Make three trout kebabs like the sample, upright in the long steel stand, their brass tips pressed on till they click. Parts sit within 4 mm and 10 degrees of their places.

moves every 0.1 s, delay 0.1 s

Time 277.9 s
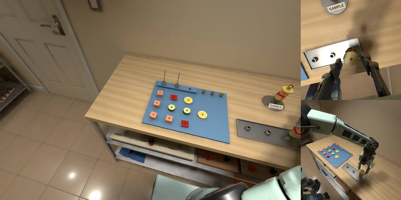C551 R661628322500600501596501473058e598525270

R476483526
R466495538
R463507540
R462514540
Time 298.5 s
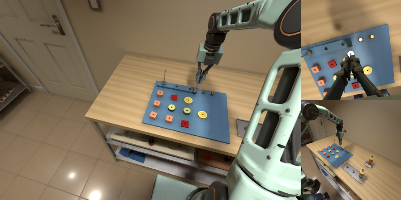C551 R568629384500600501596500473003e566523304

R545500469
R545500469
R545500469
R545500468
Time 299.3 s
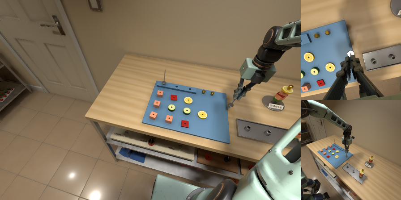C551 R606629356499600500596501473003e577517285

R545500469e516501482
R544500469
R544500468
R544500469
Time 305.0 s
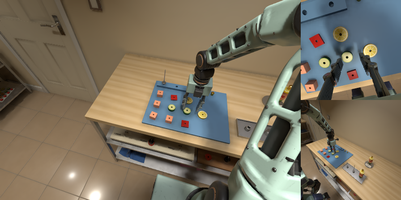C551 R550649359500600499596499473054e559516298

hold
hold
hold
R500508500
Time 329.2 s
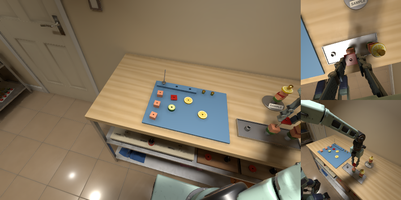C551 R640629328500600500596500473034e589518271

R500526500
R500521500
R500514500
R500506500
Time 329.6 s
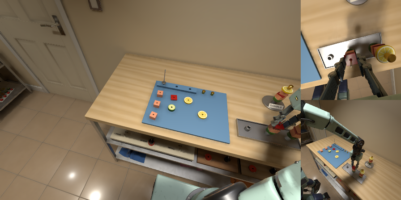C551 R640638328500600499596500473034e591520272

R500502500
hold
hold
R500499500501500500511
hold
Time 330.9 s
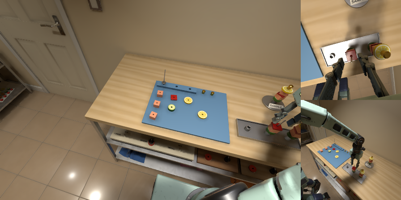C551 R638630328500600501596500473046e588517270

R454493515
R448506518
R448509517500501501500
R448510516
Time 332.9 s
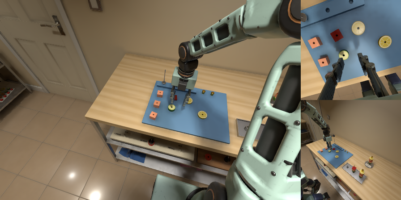C551 R532642364500600500595500468046e552516299

R452509516
R462507512
R475505508
R488503504
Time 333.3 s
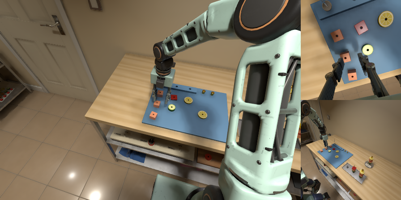C551 R511646370501600500594499467046e543523310

R496501501
hold
hold
R500509500500500501500
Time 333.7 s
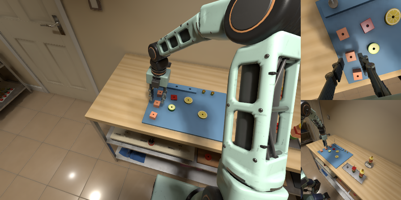C551 R508646371500600500594500467046e542523310

R500517500500499501500
R501518500
R500513500
hold
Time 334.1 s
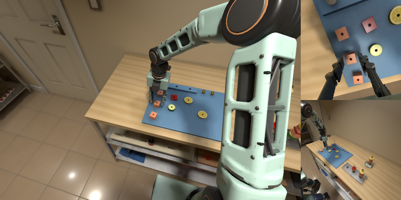C551 R509652371499600500595501468046e543525313

R500502500
hold
hold
R500500500500500500482
hold
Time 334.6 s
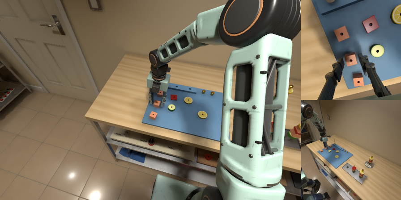C551 R508653371499600500595501468046e542526314

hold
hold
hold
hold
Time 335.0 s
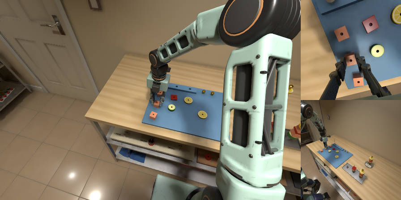C551 R508653371499600500595501468030e542526313

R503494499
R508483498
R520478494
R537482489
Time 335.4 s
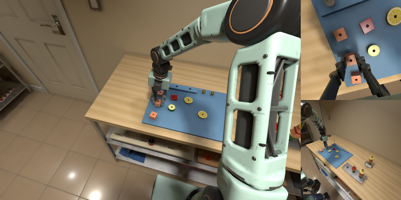C551 R513648370500600501595501468030e545522309

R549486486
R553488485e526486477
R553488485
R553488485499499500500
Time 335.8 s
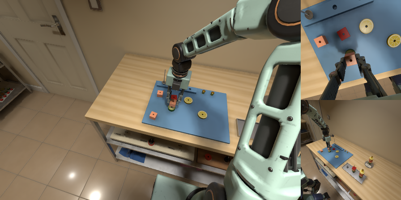C551 R532643364499600501595501468031e553517301

R552488484
R552488484499499499500
R552488485
R553488485
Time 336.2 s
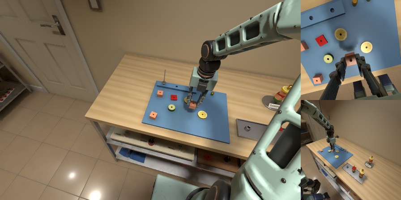C551 R557637356499600500595501469030e562511288

R553488485
R552488485500499499500e514496481
R553488485
R553488485
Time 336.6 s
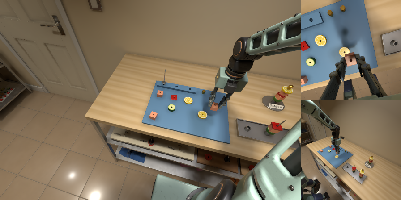C551 R580632349499600500595501470030e568510280

R552488485
R552488485500499500500
R553488485
R554488484
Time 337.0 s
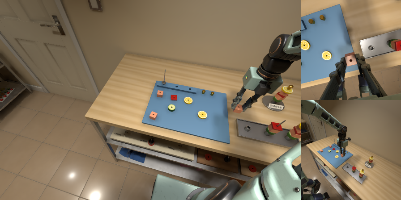C551 R603626343499600501596501471030e573510274

R552488485499499499500
R552488485
R553489485e520509492
R552490484
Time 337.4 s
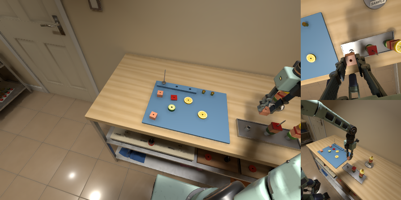C551 R626621336499600500596501472030e581513271

R545492486
R533495490500499499500
R520498495
hold
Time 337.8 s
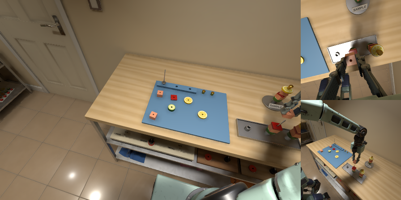C551 R640619331499600500596501473030e587516270

R502500500
hold
R500500500
R498502498
R497504493
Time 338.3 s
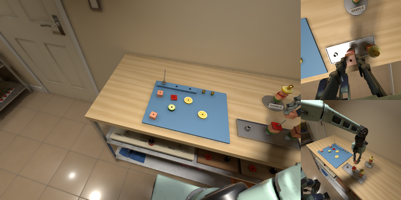C551 R641619331500600500596500473030e587516270

R497505491
R498506493
R498508496
R499509498
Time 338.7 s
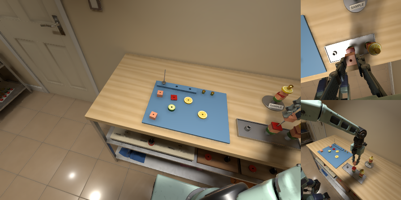C551 R640621328500600500596500473030e586515268

R500511500
R500514501
R500519500
R500523500
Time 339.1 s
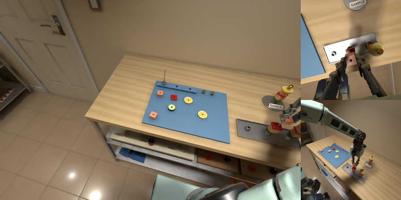C551 R640626328500600500596500473030e588516269

R500521500
R500515500
R500508500
hold
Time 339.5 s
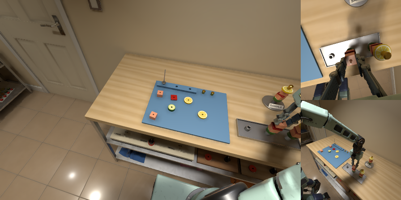C551 R640634328500600500596500473030e591519271

R500500500
hold
hold
R500500500500500500532
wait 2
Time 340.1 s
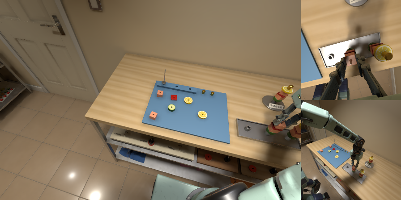C551 R640635328500600500596500473031e591519271

hold
hold
hold
R500493500
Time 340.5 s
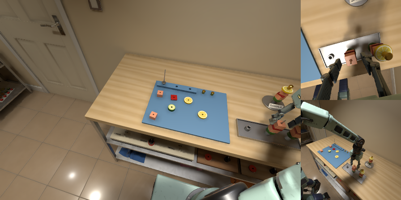C551 R640635328500600500596500473062e591519271

R499481500
R491473503
R477471508
R464480513e480486498
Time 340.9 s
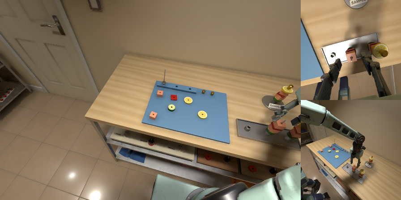C551 R638628328500600500596500473062e587517270

R455496516
R453511517
R453518518
R453521517
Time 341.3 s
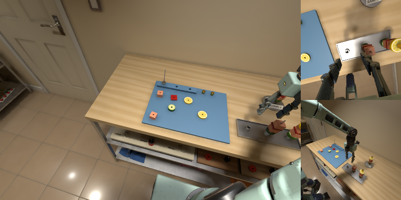C551 R618626336500600500596499473062e578512272

R453522516
R454522516
R454522516
R454522516
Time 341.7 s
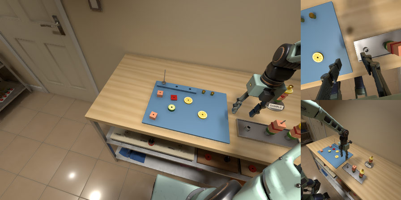C551 R600635342501600500596499473062e575512277

R453522517
R455521517e495508521
R455521516
R461519514
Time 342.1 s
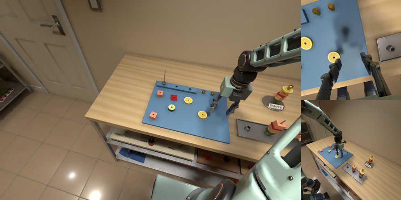C551 R578645350500600499596499473062e571515289

R471514510
R484507506
R494503502
hold
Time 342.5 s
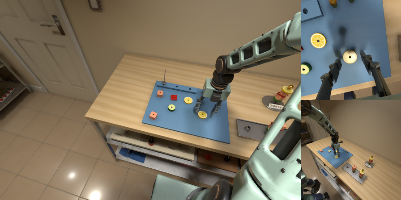C551 R568650354500600499596499473062e568517294

hold
hold
R500506499
R501513499
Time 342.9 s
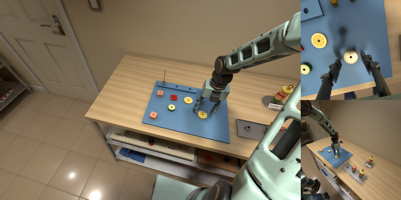C551 R567651354500600500596500473062e569517294

R501514500
R500510500
R500505500
hold
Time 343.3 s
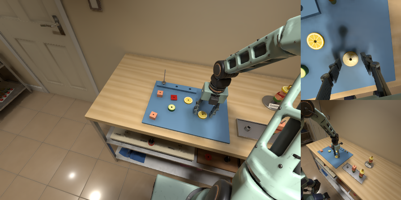C551 R568656354500600500596500473062e569520297

hold
R500500500500500500481
hold
hold
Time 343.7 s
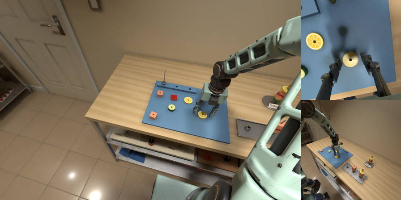C551 R568656354500600500596500473057e569520297

hold
R500498499
R504490498
R510481497
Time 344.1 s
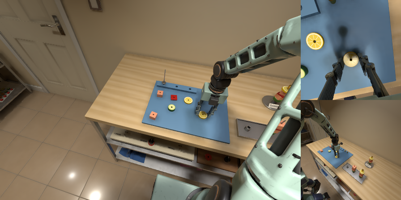C551 R568654354500600500596500473044e569519296

R523477494
R536476490
R543477489
R545479488
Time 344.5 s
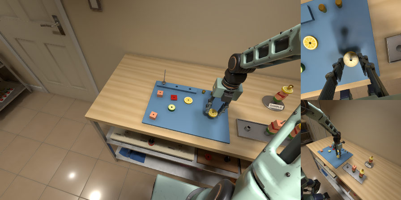C551 R579645351500600500596500473044e571515289

R544480488
R545479488e512498481
R545479488
R545480487
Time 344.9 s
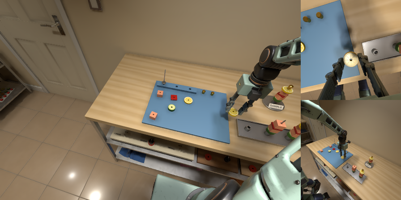C551 R601635345500600500596500473044e577513278

R545480488
R545480488
R545481487
R545482487
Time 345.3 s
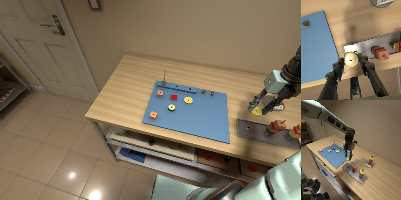C551 R620626339500600500596500473044e581514273

R546485488
R544489488
R534494491
R523497493
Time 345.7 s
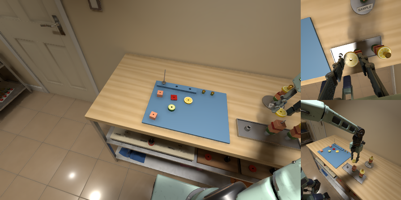C551 R638621334499600500596501473044e587517272

R511499497
hold
hold
hold
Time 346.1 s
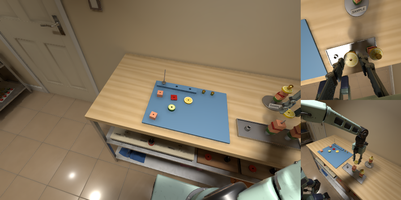C551 R641621333500600500596500473044e588518271

R498503493e500498494
R496505487e499496490
R496506487
R497508491
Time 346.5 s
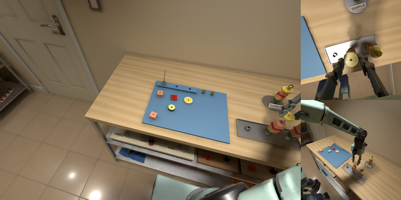C551 R640623329500600500596500473044e588516269

R498510496
R500510498
R500511500
R500513501
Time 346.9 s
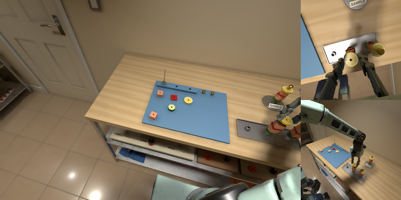C551 R640627328500600500596500473044e588517268

R500512500
R500509500
R500505500
hold
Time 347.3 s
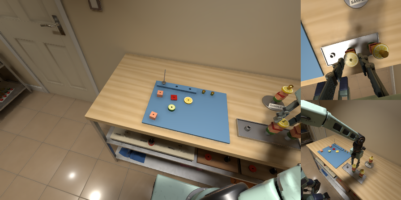C551 R640631328500600500596500473044e590518270

hold
hold
R500500500500500500513
hold
hold
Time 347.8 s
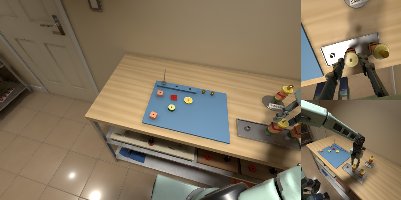C551 R640631328500600500596500473051e590518270

hold
hold
hold
R499494500
R498482502
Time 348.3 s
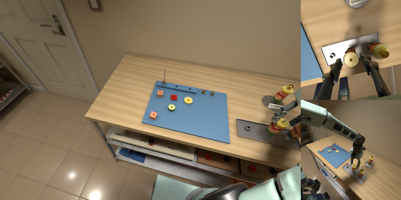C551 R639631328500600500596500473058e590518269

R492478510
R481483524
R472493536
R467504540
